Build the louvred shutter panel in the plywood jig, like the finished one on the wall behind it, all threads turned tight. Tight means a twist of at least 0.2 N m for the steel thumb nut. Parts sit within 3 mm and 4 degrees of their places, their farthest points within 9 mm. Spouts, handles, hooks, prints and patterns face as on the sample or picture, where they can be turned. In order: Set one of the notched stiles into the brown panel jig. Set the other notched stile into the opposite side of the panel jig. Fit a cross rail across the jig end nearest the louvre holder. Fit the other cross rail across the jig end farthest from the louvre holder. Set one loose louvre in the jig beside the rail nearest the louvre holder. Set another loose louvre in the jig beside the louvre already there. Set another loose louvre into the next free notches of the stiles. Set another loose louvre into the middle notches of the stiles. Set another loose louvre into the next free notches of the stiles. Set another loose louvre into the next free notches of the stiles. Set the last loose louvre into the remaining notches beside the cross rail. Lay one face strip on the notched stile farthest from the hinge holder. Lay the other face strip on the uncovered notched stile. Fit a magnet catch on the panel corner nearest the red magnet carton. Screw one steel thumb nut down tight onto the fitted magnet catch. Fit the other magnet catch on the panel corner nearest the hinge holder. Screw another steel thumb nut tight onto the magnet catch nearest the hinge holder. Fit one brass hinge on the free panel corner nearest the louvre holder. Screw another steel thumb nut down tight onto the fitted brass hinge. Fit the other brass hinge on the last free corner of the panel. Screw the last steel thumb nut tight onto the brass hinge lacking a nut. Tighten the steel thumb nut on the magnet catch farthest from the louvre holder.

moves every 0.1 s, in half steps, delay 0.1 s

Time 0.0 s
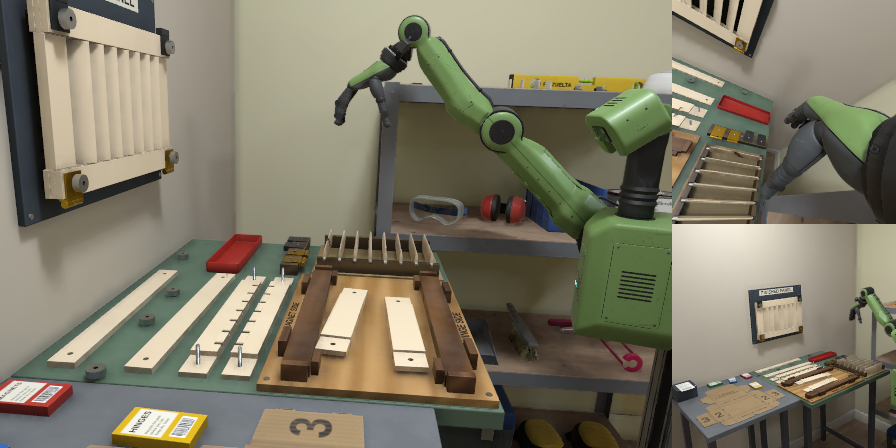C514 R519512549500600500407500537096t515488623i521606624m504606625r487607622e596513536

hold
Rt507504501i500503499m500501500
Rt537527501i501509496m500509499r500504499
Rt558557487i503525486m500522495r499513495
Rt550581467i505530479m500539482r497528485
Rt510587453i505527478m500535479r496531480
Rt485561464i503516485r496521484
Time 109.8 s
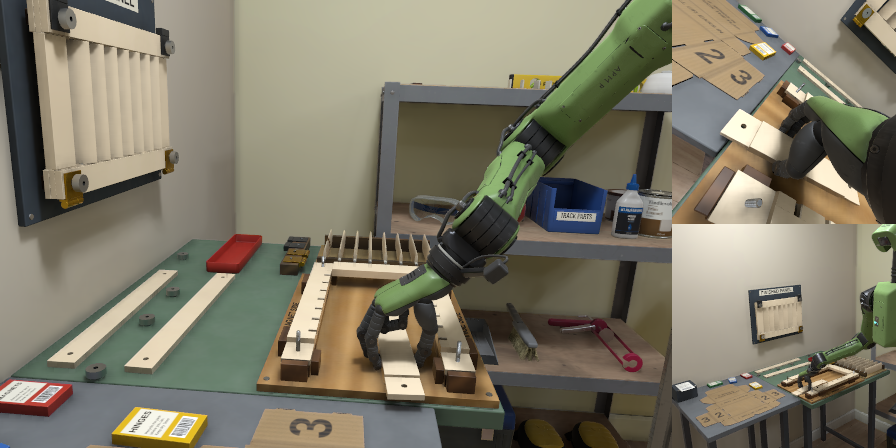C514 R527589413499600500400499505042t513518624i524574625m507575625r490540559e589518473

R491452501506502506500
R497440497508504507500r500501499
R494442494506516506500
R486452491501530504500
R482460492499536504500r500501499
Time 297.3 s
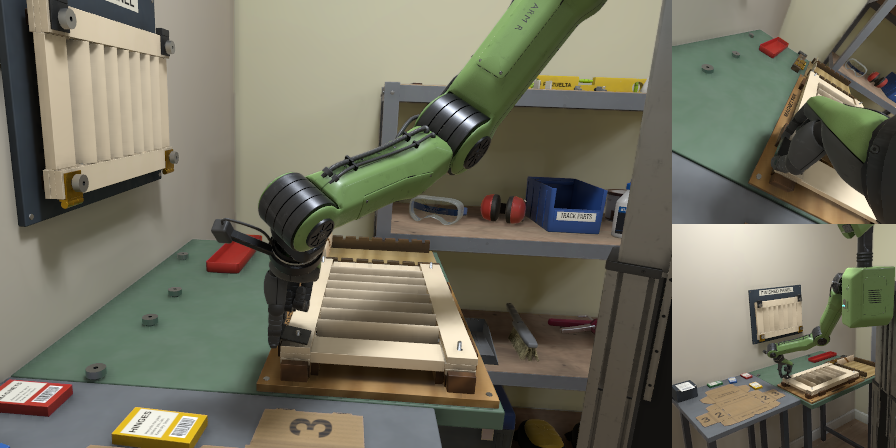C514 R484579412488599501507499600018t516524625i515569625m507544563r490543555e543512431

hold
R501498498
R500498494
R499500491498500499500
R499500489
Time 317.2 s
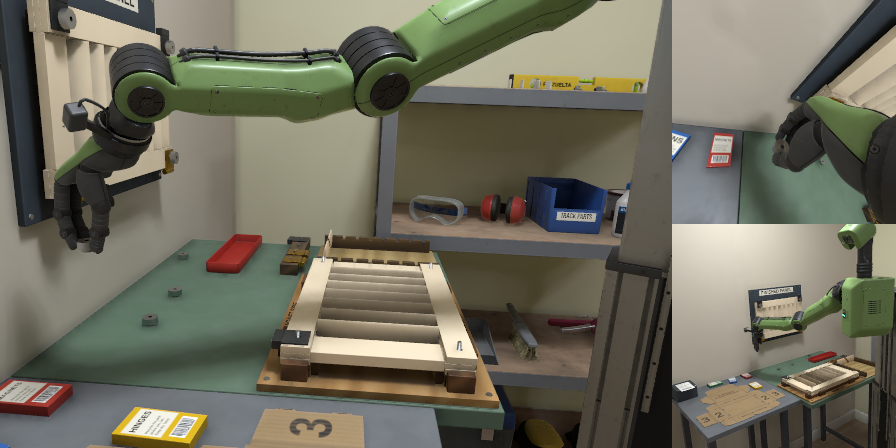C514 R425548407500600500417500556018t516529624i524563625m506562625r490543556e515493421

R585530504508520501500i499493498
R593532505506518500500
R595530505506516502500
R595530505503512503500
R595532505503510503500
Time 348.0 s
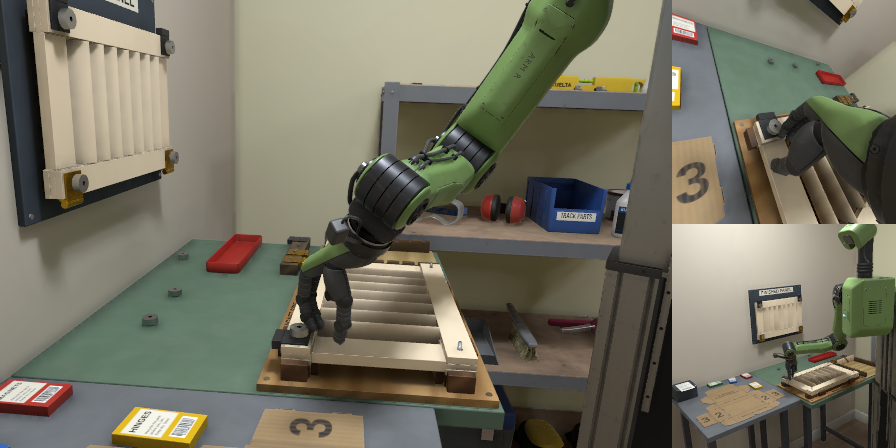C514 R501576409504600496438505578036t515521625i522569625m506574626r490540566e554523454

R492500485498498499500i502502501
R492500487498498499500i502504501
R494500487i502506502
R492502487i502508501
R489502490i501509501
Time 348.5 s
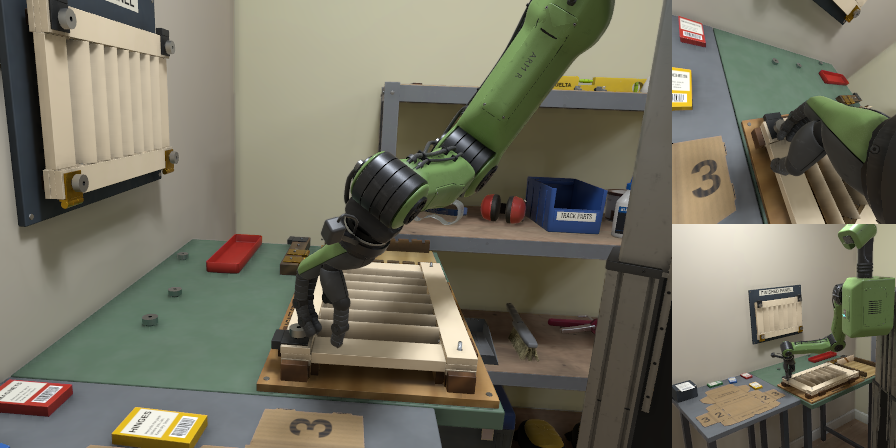C514 R500576405505600495437507578034t515521625i523566624m506574626r490540566e553523451

R488502492500498500500i501509501
R488502492i501509501
R487502489498498499500i501510501m501501500
R485504489
R483504493i501508501m502504501
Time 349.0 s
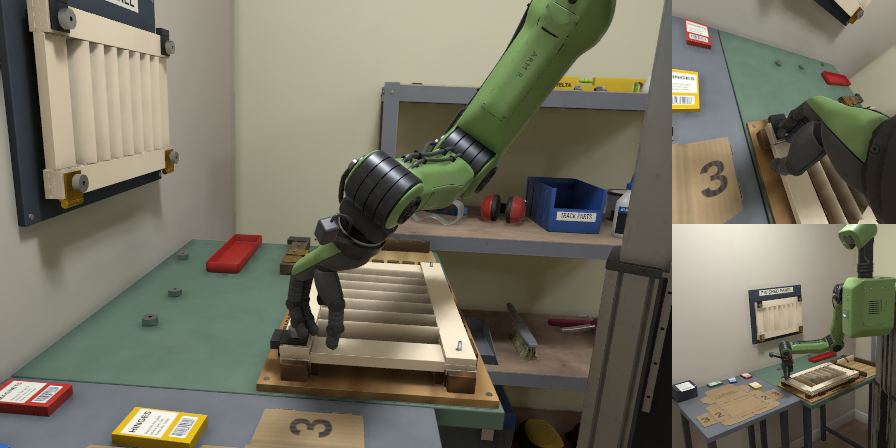C514 R498575403505600494437508577035t515521625i524572625m505571625r490540566e552524448

R485504495
R485504495500498500500m502508502
R485506495i500499500m502510502
R485506495i499495500m502512503
R487506496500498500500m501513503
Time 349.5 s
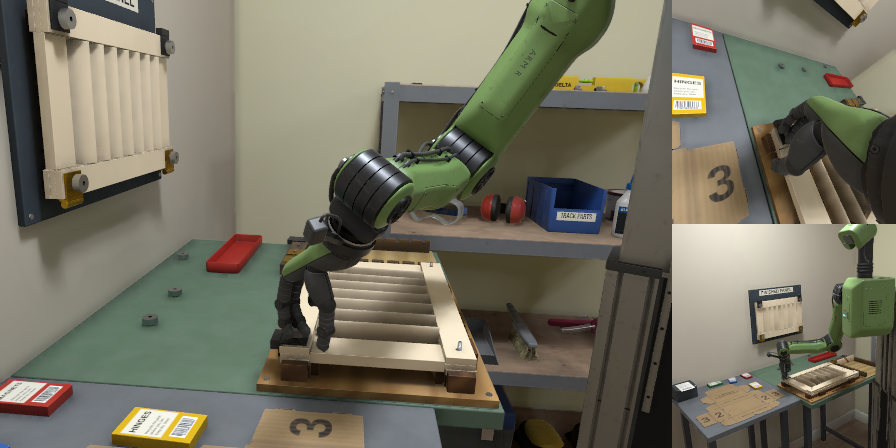C514 R495575401505600494436508577037t515521625i525579626m506567623r490540566e551523446

R485506500i499496499m501514503
R486506504m501513503
R489506509502498501500m500513503
R490506511m500512503
R491506510501500503500m499508502
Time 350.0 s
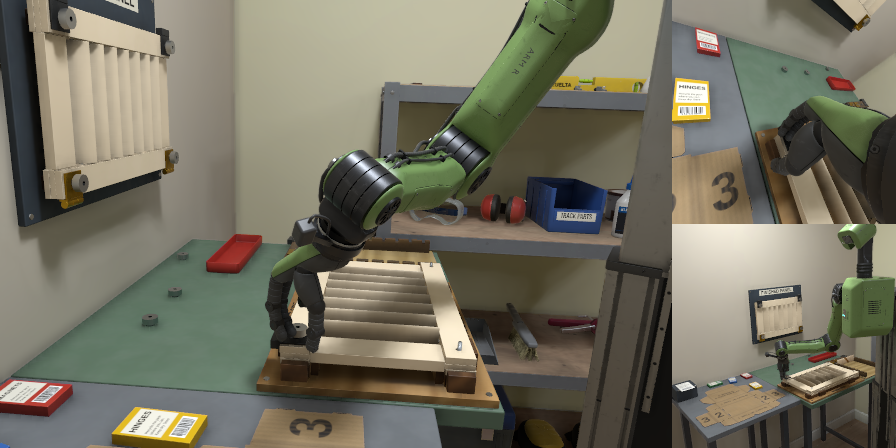C514 R492575401505600495435507576039t515521625i524573625m508575625r490540566e549523445

R491502508m499503501
R496500507m499497500
R499500508502502501500m499494499
R503500511m499492498
R503500511502500501500m500494498
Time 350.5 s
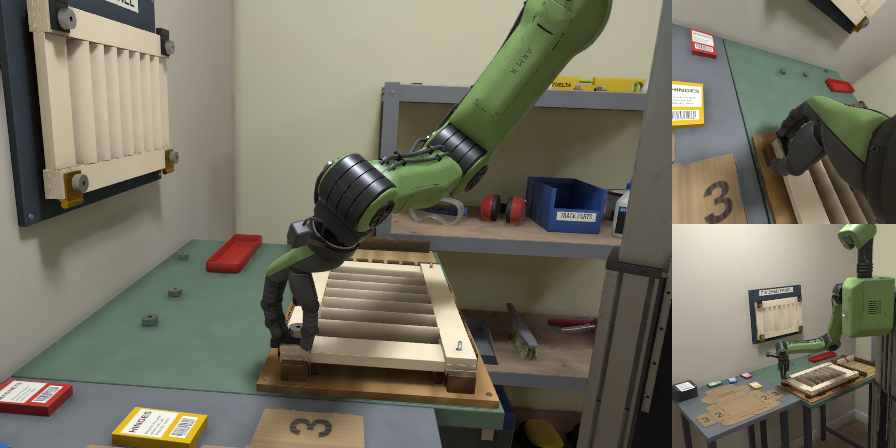C514 R490576404504600496436506576041t515520625i524573625m507580627r490540566e549522447

R503500511501500503500m500494499
R505500512m500496499
R507500511m499496499
R510500509502502501500
R510500507m499496499
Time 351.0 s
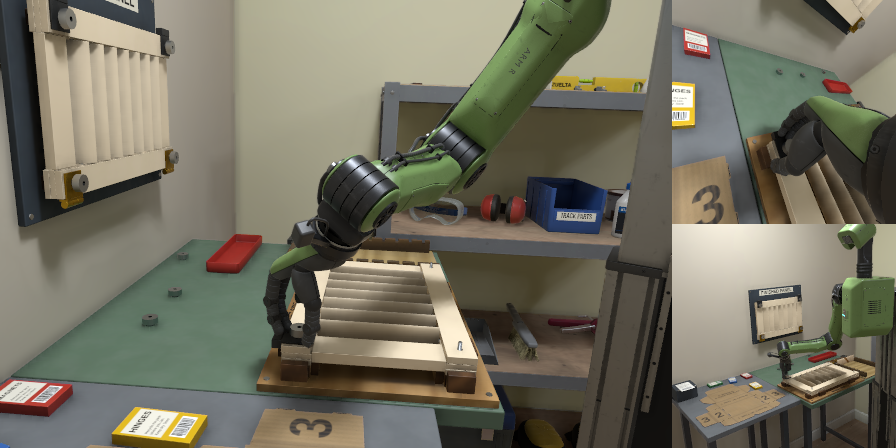C514 R491576406502600497436504576039t515520625i524573625m507575626r490540566e549522450

R512500508
R512500508m499495499
R513500506
R513500506m499494499
R511500504
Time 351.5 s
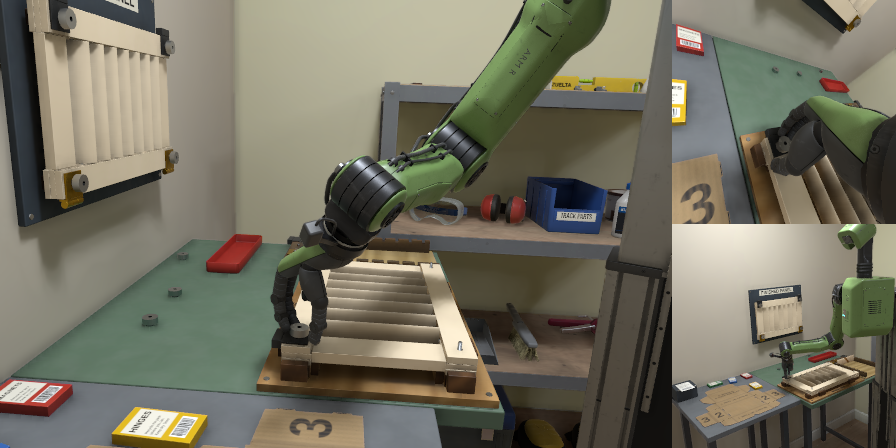C514 R493576409502600498436503577038t515520625i524573625m506575626r490540566e550521452

R511500504m500496499
R511498504500500500500
R511498506i499496500m501500499
R513500506m501503501
R512500502500502500500i499494500m501504501
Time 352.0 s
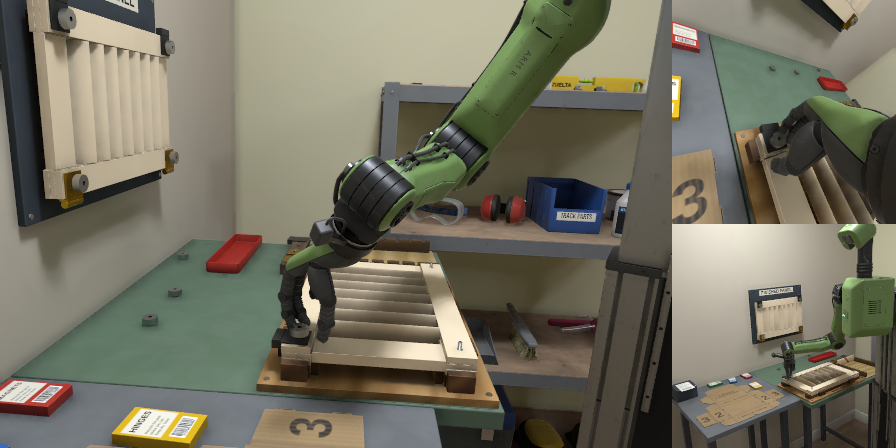C514 R496576410502600498436502577037t515520625i524577625m506569624r490540566e552521454

R511500497m500503501
R513500494499500497500i499493499
R513500492499500497500
R513498492i500491499
R511498491498500499500i500491499
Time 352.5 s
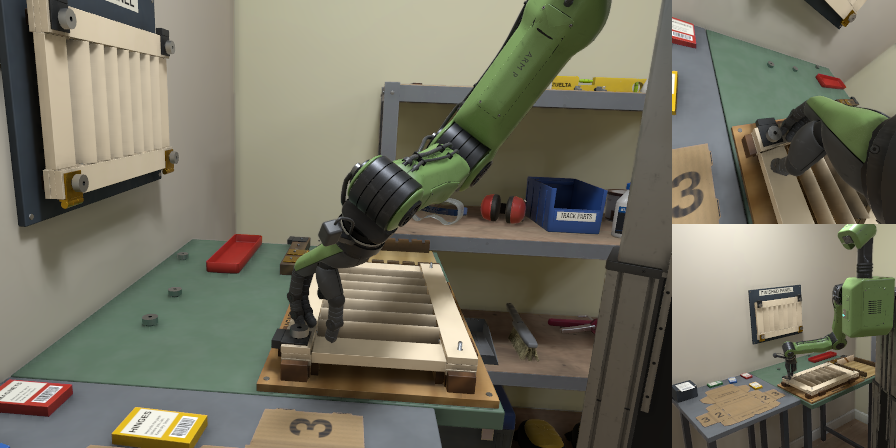C514 R499576411503600498437503578039t515520625i523576626m506573625r490540566e553522455

R506498487498500499500
R503498484498500499500i500492499
R500498481496500499500
R498498480i501494499
R498498480
